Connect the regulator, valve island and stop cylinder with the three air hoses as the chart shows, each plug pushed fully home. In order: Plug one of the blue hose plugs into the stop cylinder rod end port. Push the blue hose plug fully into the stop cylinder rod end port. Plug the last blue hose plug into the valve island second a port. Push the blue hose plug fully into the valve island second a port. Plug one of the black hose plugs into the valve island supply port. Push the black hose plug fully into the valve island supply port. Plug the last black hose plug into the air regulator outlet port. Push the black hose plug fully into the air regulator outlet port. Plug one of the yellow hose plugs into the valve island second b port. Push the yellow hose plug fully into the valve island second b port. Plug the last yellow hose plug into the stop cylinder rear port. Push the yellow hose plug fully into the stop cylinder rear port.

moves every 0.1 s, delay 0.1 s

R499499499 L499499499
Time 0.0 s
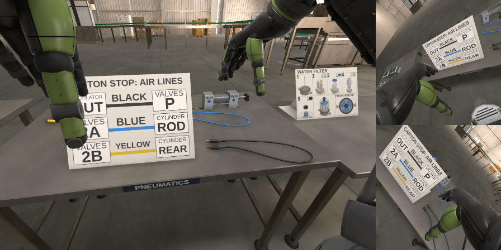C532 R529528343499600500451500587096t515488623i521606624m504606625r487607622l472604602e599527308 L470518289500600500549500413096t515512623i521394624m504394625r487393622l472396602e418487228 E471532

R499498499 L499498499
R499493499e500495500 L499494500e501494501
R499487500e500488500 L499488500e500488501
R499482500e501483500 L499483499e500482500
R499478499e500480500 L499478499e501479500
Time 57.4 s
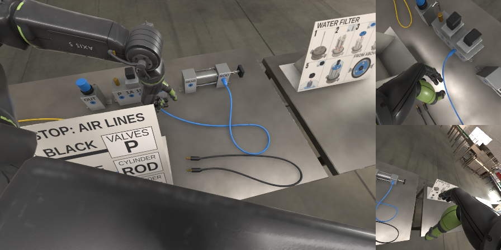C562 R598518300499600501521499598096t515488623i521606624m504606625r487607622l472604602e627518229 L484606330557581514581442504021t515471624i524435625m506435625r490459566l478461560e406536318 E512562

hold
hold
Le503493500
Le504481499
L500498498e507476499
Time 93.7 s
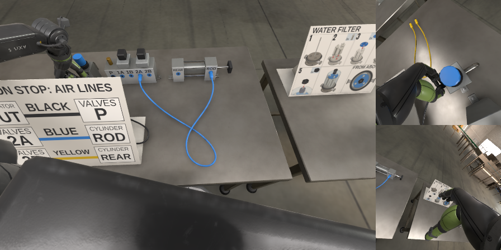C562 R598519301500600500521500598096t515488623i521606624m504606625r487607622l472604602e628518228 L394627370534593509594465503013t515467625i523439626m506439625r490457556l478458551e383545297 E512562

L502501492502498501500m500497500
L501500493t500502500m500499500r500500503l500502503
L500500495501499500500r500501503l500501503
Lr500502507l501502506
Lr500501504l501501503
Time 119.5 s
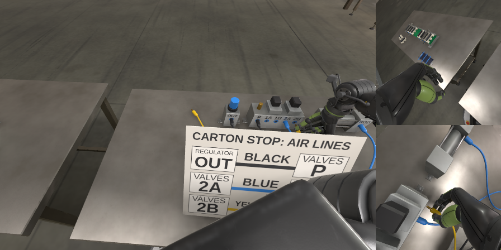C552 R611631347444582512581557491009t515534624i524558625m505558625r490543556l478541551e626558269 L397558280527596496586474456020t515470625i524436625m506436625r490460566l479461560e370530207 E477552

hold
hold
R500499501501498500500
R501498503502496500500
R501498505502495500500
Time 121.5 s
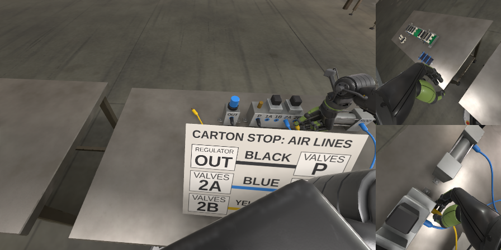C552 R612629353443582510582557499009t513534624i524558625m505558625r490543556l478541551e625557274 L397557280527596496586474456020t515470625i524436625m506436625r490460566l479461560e370529208 E477552

R498498503
hold
Rt503515495i499492497m500492496
R498498501t501505499i500497499m500497499
R499498498t500499500i500501500m500501500
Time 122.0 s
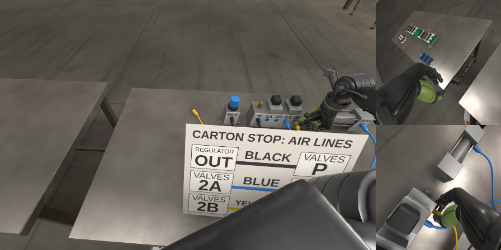C552 R612629353443582510582557499009t513534624i524558625m505558625r490543556l478541551e625557274 L397557280527596496586474456020t515470625i524436625m506436625r490460566l479461560e370529208 E477552

R498499496t500497500i500503500m500503500
R498500495500501500500t499496500i500504500m500504500
R497501493500503500500
R497501491501504500500t500499500m500503500r500500501l500500501
R498500492501504500500t501500500i500501500m501502500r500498504l500500503
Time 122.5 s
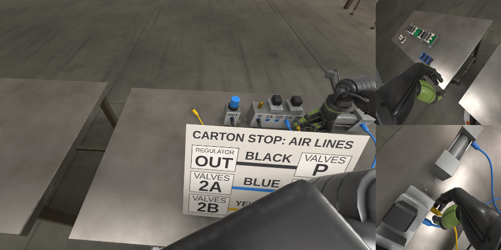C552 R611629350443581512582557497018t513529624i524563625m505562626r490543556l478541551e625557271 L397557280527596496586474456020t515470625i524436625m506436625r490460566l479461560e370529207 E477552

R499499495500503500500t502500500r500497505l500499503
R499499497i500501500r500498506l501498506
Rl500499503
Rl500500503
Rr500500502l500500502
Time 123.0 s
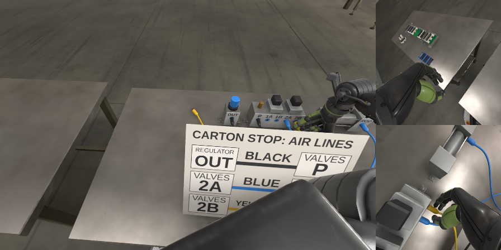C552 R611629349444581515582557494019t515530624i524564625m506564626r490540563l478540557e626557269 L397557280527596496586474456020t515470625i524436625m506436625r490460566l479461560e370529207 E477552

Rt500505500i500495500m501494499r500500503l501499503
hold
R500500500i500495500
Ri500495500m500495500
Rt501499500i499500500
Rm500496501
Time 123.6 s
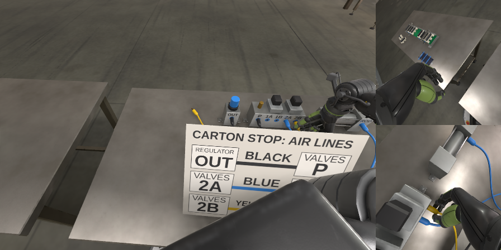C552 R611630349444581515582557494010t514533625i524559626m507557625r490540566l479539560e626557269 L397557280527596496586474456020t515470625i524436625m506436625r490460566l479461560e370529207 E477552

R499499499m500495500
Rm500494500
Rt500503500i500499500m499498499
R499498502t502518495i499492498m499492496r500500499l500500499
R499498505t503528489i498487495m498488492r500500497l500500497
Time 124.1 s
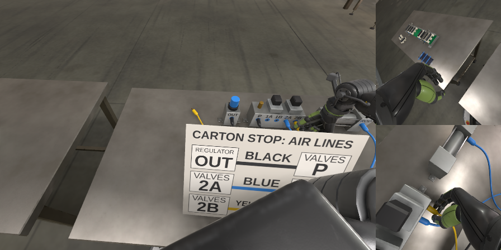C552 R611630349444581515582557495011t515531625i523560626m507553626r490540566l479539560e626557269 L397557280527596496586474456020t515470625i524436625m506436625r490460566l479461560e370529207 E477552

Rt504533486i498485494m498484491l501500497
R499498504t506536483i498483493m498482490r500500497
Rt507539479i497481491m499480488r500500497l501501497
Rt508544475i496479490m497478486
Rt508547471i495477488m497476484r500500497
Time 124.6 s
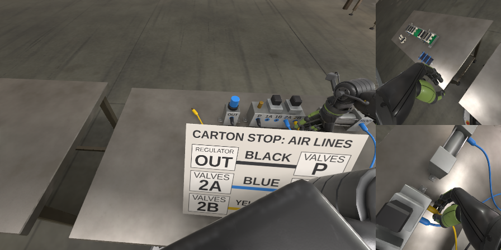C552 R611630350444582514582557494005t514534624i524557625m507552625r490540562l479539556e626557270 L397557280527596496586474456020t515470625i524436625m506436625r490460566l479461560e370529208 E477552

R500499504r500500497l500500498
R501499505i498476488l500500498
R500499508r500501498l500500498
R500498510
R500497512
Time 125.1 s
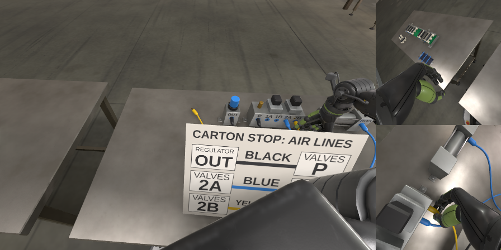C552 R611630350444582514582557494004t512535624i523557625m506552625r491540558l479540553e625557271 L397557280527596496586474456020t515470625i524436625m506436625r490460566l479461560e370529208 E477552

R499497514m498475484r499501499l500501499
hold
hold
R499497510r500501499l500501499
R498496510
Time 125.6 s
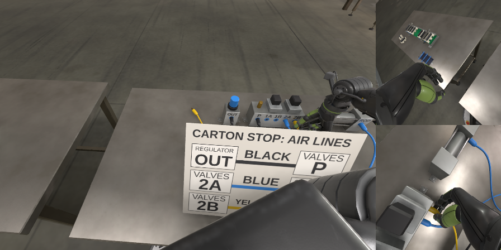C552 R611630351444582513582557494004t511535624i523556625m506552626r490541557l478541551e625556274 L397557281527596496586474456020t515470625i524436625m506436625r490460566l479461560e370529209 E477552

R498496512
R498496515
R498496515
hold
R498497512
hold
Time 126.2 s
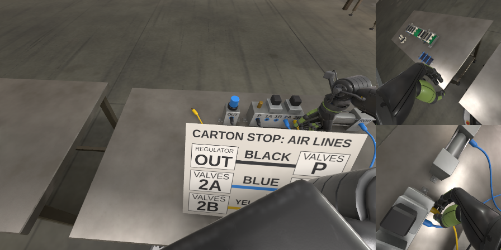C552 R611630352444582513582557493004t512535624i523556625m506552626r490542556l478542551e625556275 L397557281527596496586474456020t515470625i524436625m506436625r490460566l479461560e370529209 E477552

R498497510t510546473i496477489m498476484r500501500
R498497504t508537482i498483493m499483490r500500502l500499501
R499498498t505513496i499497498m500499497r500498506l501498505e502505487
R499499497t503496500i500506500m501510499r500498505l501498508
R498499499501500501500t502494500i499507500m501512500r500499507
R499499499t502493500i500506500m500512500
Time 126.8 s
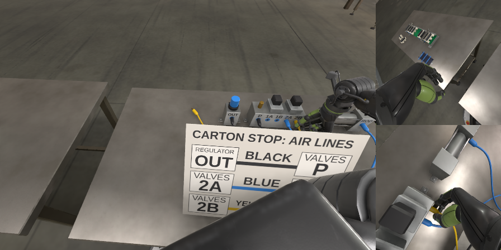C552 R611629350444581514582558494007t513535624i524559625m506556625r490541561l479540555e625557270 L397556280527596496586474456020t515470625i524436625m506436625r490460566l479461560e370529207 E477552

R500499499t501495501m500505501r500500504l500500502
Rt500499500i500501500m500501500
Rm500498500
Rt500501500i500499500
Rm500499500
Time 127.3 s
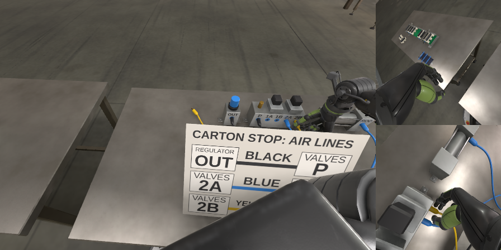C552 R611629350443581515581558494020t515529624i524564625m506564625r490540566l479539560e625557270 L397556280527596496586474456020t515470625i524436625m506436625r490460566l479461560e370529207 E477552

hold
R501497498m500501500
R502494497
R504489495
R505483493
R500476492500499499500
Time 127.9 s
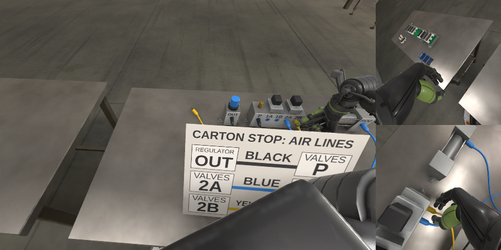C552 R612626349443581515581558494020t515529624i524564625m506565625r490540566l479539560e626557268 L397556280527596496586474456020t515470625i524436625m506436625r490460566l479461560e370529207 E477552

R491470492500498498500e501501490
R478466493499497498500e500502496
R465465495499495497500e499501505
R452470498500493496500
R443476501500491495500
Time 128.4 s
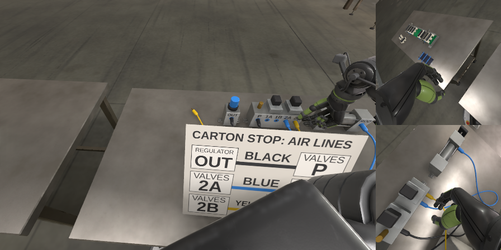C552 R601610346446584511584554499020t515529624i524564625m506565625r490540566l479539560e626559265 L397557280527596496586474456020t515470625i524436625m506436625r490460566l479461560e370529207 E477552

R438482505499491495500
R436487508499491496500
R436490509500490496500
R436491509500490496500
R436491509500490496500
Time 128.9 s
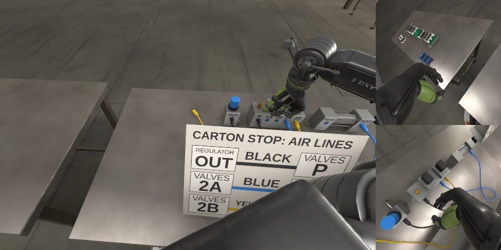C552 R568603349453588502588546514020t515529624i524564625m506565625r490540566l479539560e622552286 L397557280527596496586474456020t515470625i524436625m506436625r490460566l479461560e370529207 E477552

R436491509501490496500
R437492510501491495500e459483553
R439495512502491494500e452481550
R444503517503491492500e448485545
R449512522504492490500
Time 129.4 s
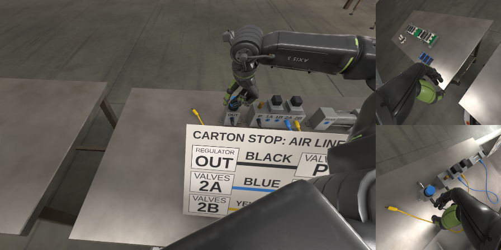C552 R533600355463593497588536531020t515529624i524564625m506565625r490540566l479539560e601542316 L397557280527596496586474456020t515470625i524436625m506436625r490460566l479461560e371529207 E477552

R454522529505493488500
R459530533507493486500
R465534534508493486500
R470534531507494488500
R478531523506496491500
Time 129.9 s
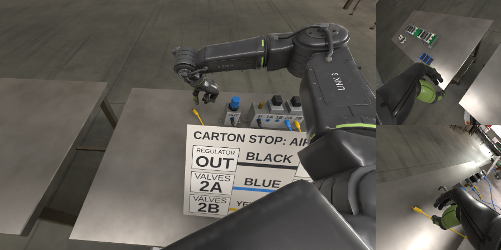C552 R511615372488599503589510545020t515529624i524564625m506565625r490540566l479539560e567544334 L397557280527596496586474456020t515470625i524436625m506436625r490460566l479461560e371529207 E477552

R486526516505497494500
R494519508503498497500
R500512503502499499500
hold
R502501500
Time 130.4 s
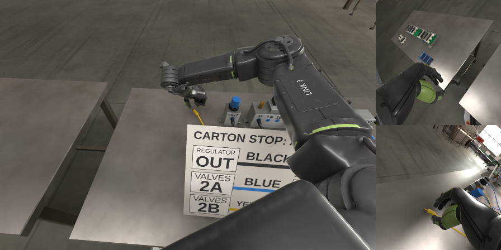C552 R506626379496600508587500549020t515529624i524564625m506565625r490540566l479539560e552551336 L397557280527596496586474456020t515470625i524436625m506436625r490460566l479461560e371529206 E477552

hold
hold
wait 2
R502499499
R503499499
hold
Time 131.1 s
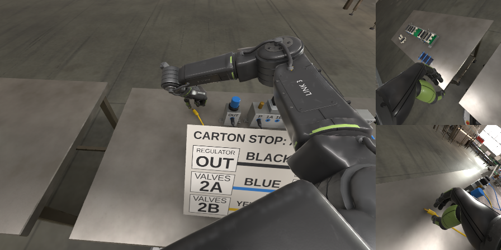C552 R506627379496600508587500549020t515529624i524564625m506565625r490540566l479539560e552551336 L397557280527596496586474456020t515470625i524436625m506436625r490460566l479461560e371529207 E477552

hold
hold
R503505500500499500500t500497500i500504500m500503500
R506511501500498500500
R507516502499498500500t500497500
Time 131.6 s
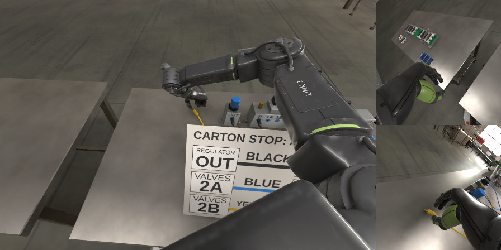C552 R507628379496600508587500550023t515528624i524566625m506567625r490540566l479539560e552551336 L397557280527596496586474456020t515470625i524436625m506436625r490460566l479461560e371529207 E477552

R507518502499498500500
R505517500
R502515499
R500510499
R501507499
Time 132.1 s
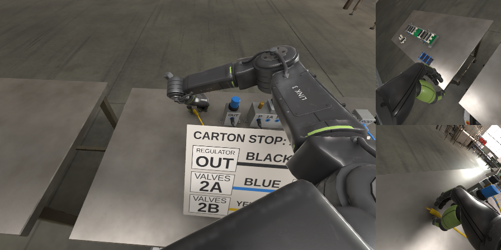C552 R508637380496600507586500552027t515526624i524568625m506568625r490540566l479539560e552556336 L397557280527596496586474456020t515470625i524436625m506436625r490460566l479461560e371529207 E477552

hold
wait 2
R501500500
R500501500
R500503499
R501499499
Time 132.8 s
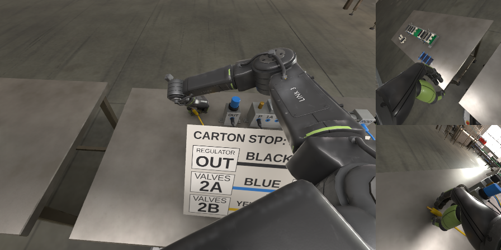C552 R509639380496600507586500551027t515526624i524568625m506568625r490540566l479539560e552558336 L397557280527596496586474456020t515470625i524436625m506436625r490460566l479461560e371529207 E477552

Rm500500501
hold
hold
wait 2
Rt500505500i500496500m500495500
hold
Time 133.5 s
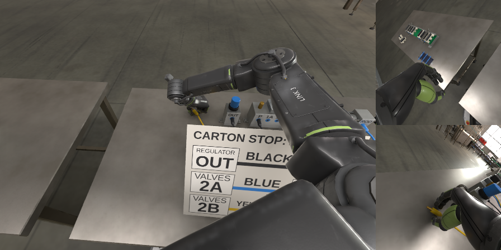C552 R509639380496600507586500552027t515526624i524568625m506568625r490540566l479539560e552557336 L397557280527596496586474456020t515470625i524436625m506436625r490460566l479461560e371529207 E477552

Ri500496500m500495500
Rt500504500i500496500m500495500
Rt500504500i500496500m500495500
Rt500504500i500496500m500495500
Rt500499500i500496500m500500501
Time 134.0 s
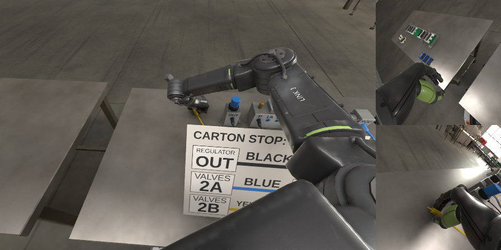C552 R509639380496600507586500552014t515532624i524562625m506560625r490540566l479539560e552557336 L397557280527596496586474456020t515470625i524436625m506436625r490460566l479461560e371529207 E477552

Ri500496500m500501500
Rt500502500i499500500m500499500
Rt501511497i499498499m500496498r500500499l500500499
Rt502519494i499495498m499492497r500500497l500500497
Rt502523491i498490496m499489495l501500497
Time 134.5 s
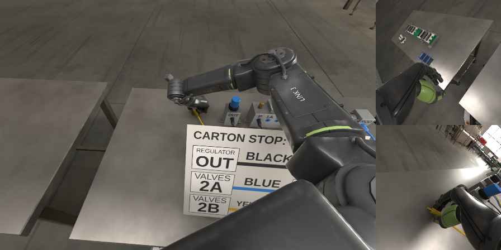C552 R509639380496600507586500552012t515532625i524559625m506559625r490540566l479539560e552557336 L397557280527596496586474456020t515470625i524436625m506436625r490460566l479461560e371529207 E477552

Rt502521492r500500497
Rt502520493r500500497l501501498
Rl500500498
Rr500500497l500500498
Rr500500497l500500498
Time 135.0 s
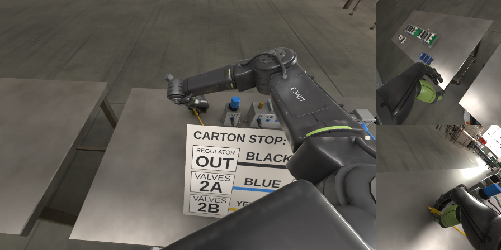C552 R509639380496600507586500552009t515534624i523559625m506558625r490540561l479540555e552557336 L397557280527596496586474456020t515470625i524436625m506436625r490460566l479461560e371529207 E477552

hold
Rr500501497l500501498
hold
hold
R501495499t501520493r499501499l500501499
R501489499501500501500
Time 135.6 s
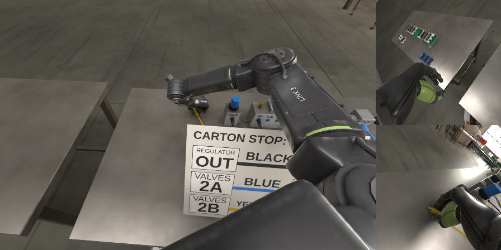C552 R509639380496600507586500552009t515534624i523559625m506558625r490541557l479541552e552557336 L397557280527596496586474456020t515470625i524436625m506436625r490460566l479461560e371529207 E477552

R502481498
R504474495500501502500i499491497r500501499
R508468488498502504500
R514464480496504506500
R519462472495505508500
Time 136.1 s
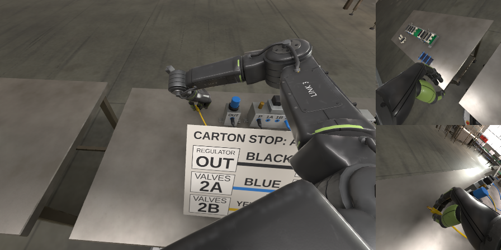C552 R510628377492599507586503550009t515535624i523559625m506559625r490542556l478542551e558551336 L397557280527596496586474456020t515470625i524436625m506436625r490460566l479461560e371529206 E477552

R523462466494506510500
R526462463494507512500
R528463462494507512500
R532469466494506511500
R538476472495506509500
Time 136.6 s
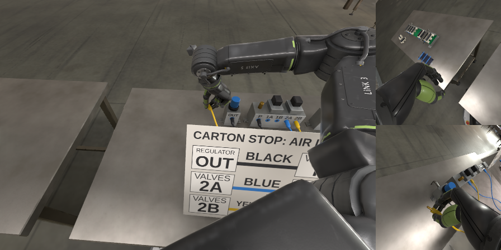C552 R521607359473596500589524539009t515535624i523559625m506559625r490542556l478542551e583543328 L397557280527596496586474456020t515470625i524436625m506436625r490460566l479461560e371529207 E477552

R546484480496505507500
R553492486497504506500
R557496490497504505500
R559499492498504504500
R559500494499504503500
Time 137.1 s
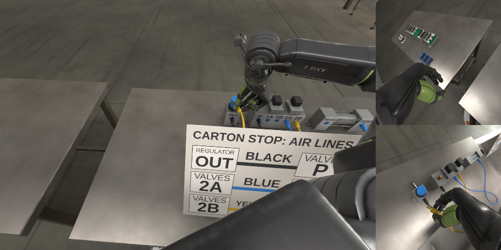C552 R547600349460592497587539529009t515535624i523559625m506559625r490542556l478542551e610546306 L397557280527596496586474456020t515470625i524436625m506436625r490460566l479461560e371529207 E477552

R559500494499503503500
R559500493498503503500
R559499493499504503500e515516454
R559499494499504503500
R558500494499504503500
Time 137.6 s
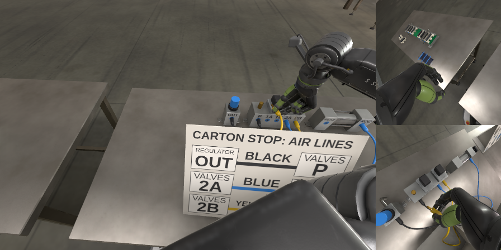C552 R579600346454589498586545522009t515535624i523559625m506559625r490542556l478542551e624554279 L397557280527596496586474456020t515470625i524436625m506436625r490460566l479461560e370529207 E477552

R558504494499505502500
R557509495499506503500e502510477
R556515496499508503500
R555522497499509503500
R554529498499511503500
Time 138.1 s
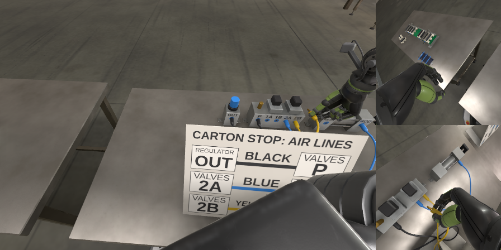C552 R611604343448585502585552512009t515535624i523559625m506559625r490542556l478542551e626559264 L397557280527596496586474456020t515470625i524436625m506436625r490460566l479461560e370529207 E477552

R552533499499512503500e500502502
R546533500499511502500e499505506
R539531501499510501500
R527526503500507501500
R516521503500504500500
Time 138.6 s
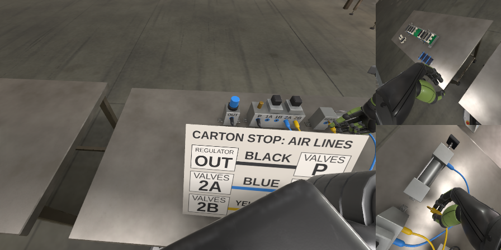C552 R638622343443582510582557494009t515534624i523559625m506558625r490542556l478542551e626560265 L397557280527596496586474456020t515470625i524436625m506436625r490460566l479461560e370529207 E477552

R506514503
R501508502
hold
hold
hold
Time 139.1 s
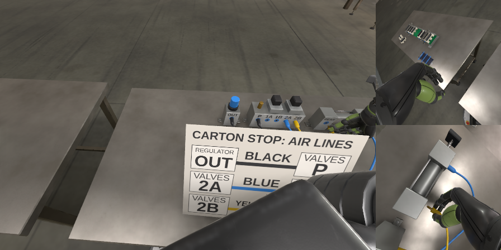C552 R642629344443582512581558491009t515534624i523559625m506558625r490542556l478542551e625559269 L397557280527596496586474456020t515470625i524436625m506436625r490460566l479461560e370529207 E477552

R499499499
hold
R497499499
hold
hold
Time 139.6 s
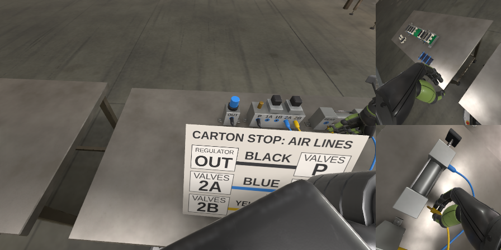C552 R642630344444582512581557491009t515534624i523559625m506558625r490542556l478542551e625559269 L397557280527596496586474456020t515470625i524436625m506436625r490460566l479461560e370529207 E477552

hold
hold
Rt500520493l500500499
hold
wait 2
R499498501501498500500
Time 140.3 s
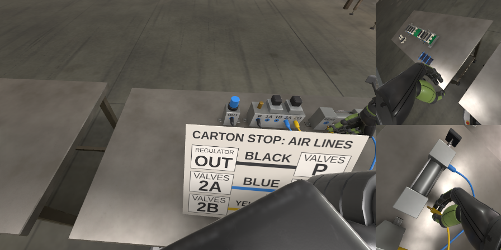C552 R642630344444582512581557491009t515534624i523559625m506558625r490543556l478542551e625559269 L397557280527596496586474456020t515470625i524436625m506436625r490460566l479461560e370529207 E477552

R499498504503497500500
R500498506504496500500
R500497507503495500500
R500498506502496500500
R500499504
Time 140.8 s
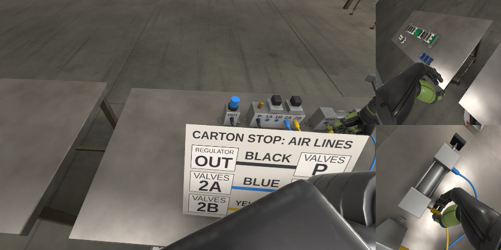C552 R642629347443581512582558498009t515534624i523559625m506558625r490543556l478542551e625559270 L397557280527596496586474456020t515470625i524436625m506436625r490460566l479461560e370529207 E477552

R500499502
hold
hold
hold
R499498502
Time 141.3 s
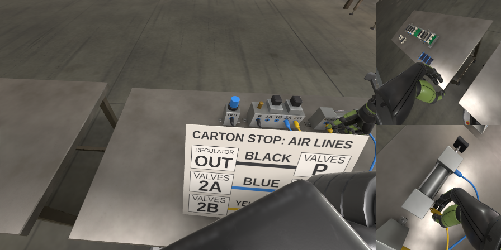C552 R642629348443581512582558500009t515534624i523559625m506558625r490543556l478542551e625559271 L397557280527596496586474456020t515470625i524436625m506436625r490460566l479461560e370529207 E477552

R499498504
R498498506
R498498507
R498497508
R498497508
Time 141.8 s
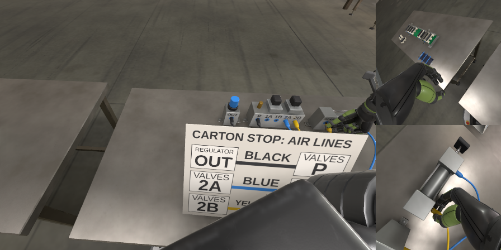C552 R642629350443581512582558499009t513534624i523559625m506558625r490543556l478542551e625559273 L397557280527596496586474456020t515470625i524436625m506436625r490460566l479461560e370529208 E477552

hold
hold
R498498503
hold
Rt503515495i499493498m500493498
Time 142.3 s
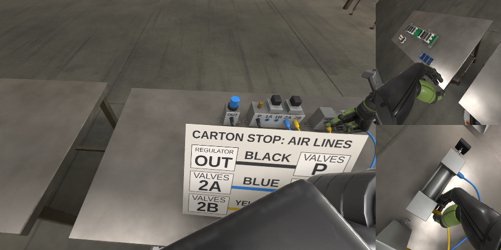C552 R642629351443581512582558499009t512534624i523559625m506558625r490543556l478542551e624558275 L397557280527596496586474456020t515470625i524436625m506436625r490460566l479461560e370529208 E477552

R498498500t501505498i500498499m500498499e500505496
R498498497t500499500i500501500m500501500
R498499496500501500500t499497500i500503500m500503500
R497500495500502500500t499496500i500504500m500504500
R497500492500503500500
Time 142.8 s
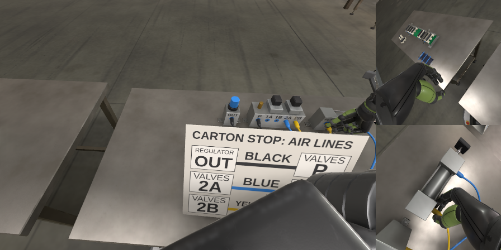C552 R642629350443581512582558499014t513532624i523562625m506561625r490543556l478542551e625560272 L397557280527596496586474456020t515470625i524436625m506436625r490460566l479461560e370529207 E477552

R498500491500504500500
R498501492500503500500t501499500m500501500r500500503l501499504
R498501494499502500500t502500500m500501500r500499504l500499503
Rt502500500r500498507l501498506
Rt502500500r500499504l500499503
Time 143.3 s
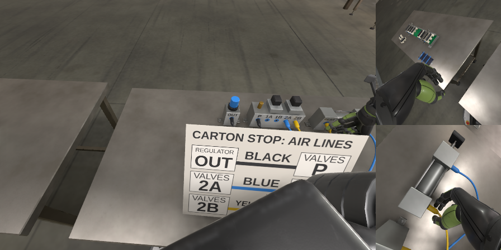C552 R641630347444581515582558494019t513529624i523564625m506563625r490542559l478541554e625560269 L397557280527596496586474456020t515470625i524436625m506436625r490460566l479461560e370529207 E477552

Rr500500504
Rr500500502l500500502
Rr500500502
Rr500500502
R500498499l501500502
Rr500499501
Rr500499501
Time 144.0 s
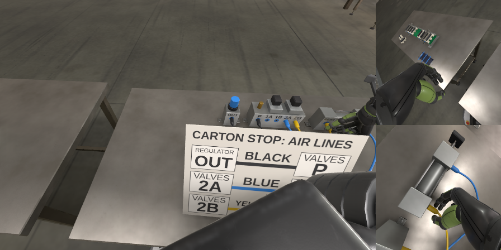C552 R641630347444581515581558494019t515530624i523564625m506564625r490541565l478539558e625560269 L397557280527596496586474456020t515470625i524436625m506436625r490460566l479461560e370529207 E477552

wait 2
Rt500504500i500495500m500495500
R499499500
Rt500504500i500495500m500495500
Rt500499500i500495500m500495500
Ri500497500m500495500
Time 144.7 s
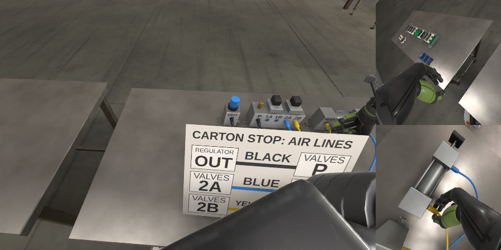C552 R641630347444581515581558494012t515532624i524560625m506559625r490540566l479539560e625560269 L397557280527596496586474456020t515470625i524436625m506436625r490460566l479461560e370529207 E477552

Ri500500499m500495500
R499498500501500500500m500495500
Rt501510497i499494498m500497498
R499498502t503525491i498486496m499491494r500500497l500500498
R499498505t503525491m499491494
